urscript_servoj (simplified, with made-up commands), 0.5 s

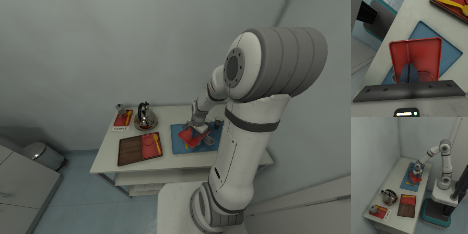R joints -1 11 136 0 33 -129, 407 6 981, 0 0 -100, 77 64 0, 3. Torso joints 539. Base. Camera 4 146 1571, 69 -4 -72, -6 -100 0
servoj([-0.0161, 0.1933, 2.3718, -0.0007, 0.5787, -2.2472])
rq_move(247)
set_torso([0.539])
set_base([0.000, 0.000, 0.0000])

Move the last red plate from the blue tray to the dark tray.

servoj([-0.3746, 0.2205, 2.3314, 0.0053, 0.5917, -2.2378])
rq_move(254)
set_base([0.000, 0.000, -0.0005])
